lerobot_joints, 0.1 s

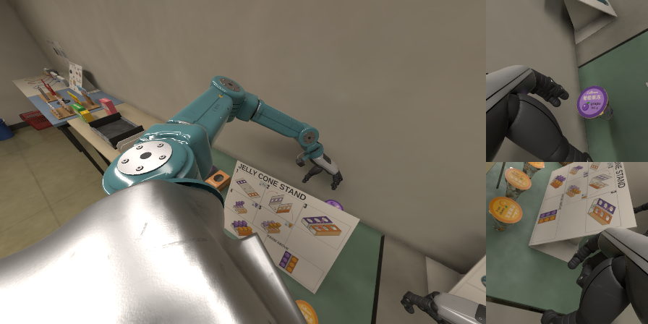R joints 54 28 -52 102 76 -88 -37, 411 -79 233, 2 -14 -99, -12 98 -14, 42, tips 15 8 118, 15 86 118, 6 44 74. L joints 96 59 -118 88 108 -29 -24, 523 312 195, -1 1 -100, -75 66 1, 92, tips 15 7 124, 21 -100 125, 4 -100 125. Torso joints 399. Base. Head 64 42. Camera 77 75 681, 32 66 -68, 90 -44 0
{"right_j1.pos": 54.0, "right_j2.pos": 27.7, "right_j3.pos": -51.7, "right_j4.pos": 102.5, "right_j5.pos": 75.8, "right_j6.pos": -88.1, "right_j7.pos": -37.2, "right_grip.pos": 44, "right_thumb_x.pos": 15.0, "right_thumb_y.pos": 7.9, "right_thumb_z.pos": 117.9, "right_index_x.pos": 15.2, "right_index_y.pos": 86.1, "right_index_z.pos": 118.5, "right_middle_x.pos": 6.1, "right_middle_y.pos": 43.6, "right_middle_z.pos": 74.5, "left_j1.pos": 95.7, "left_j2.pos": 58.8, "left_j3.pos": -117.5, "left_j4.pos": 88.0, "left_j5.pos": 108.0, "left_j6.pos": -29.4, "left_j7.pos": -24.5, "left_grip.pos": 96, "left_thumb_x.pos": 14.8, "left_thumb_y.pos": 7.0, "left_thumb_z.pos": 124.3, "left_index_x.pos": 21.4, "left_index_y.pos": -100.4, "left_index_z.pos": 125.4, "left_middle_x.pos": 3.8, "left_middle_y.pos": -100.1, "left_middle_z.pos": 125.2, "t1.pos": 398.8, "forward.pos": 0.0, "left.pos": 0.0, "turn_left.pos": 0.0, "pan.pos": 63.9, "tilt.pos": 42.5}

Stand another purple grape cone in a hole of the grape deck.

{"right_j1.pos": 54.0, "right_j2.pos": 27.7, "right_j3.pos": -51.7, "right_j4.pos": 102.4, "right_j5.pos": 75.9, "right_j6.pos": -88.1, "right_j7.pos": -37.3, "right_grip.pos": 44, "right_thumb_x.pos": 15.0, "right_thumb_y.pos": 7.8, "right_thumb_z.pos": 117.9, "right_index_x.pos": 15.2, "right_index_y.pos": 86.0, "right_index_z.pos": 118.5, "right_middle_x.pos": 6.2, "right_middle_y.pos": 43.6, "right_middle_z.pos": 74.6, "left_j1.pos": 90.9, "left_j2.pos": 49.3, "left_j3.pos": -112.4, "left_j4.pos": 78.4, "left_j5.pos": 112.4, "left_j6.pos": -31.3, "left_j7.pos": -30.1, "left_grip.pos": 96, "left_thumb_x.pos": 14.9, "left_thumb_y.pos": 7.0, "left_thumb_z.pos": 124.3, "left_index_x.pos": 21.3, "left_index_y.pos": -100.3, "left_index_z.pos": 125.4, "left_middle_x.pos": 3.8, "left_middle_y.pos": -100.3, "left_middle_z.pos": 125.2, "t1.pos": 398.8, "forward.pos": -0.1, "left.pos": 0.1, "turn_left.pos": 0.0, "pan.pos": 63.9, "tilt.pos": 42.5}
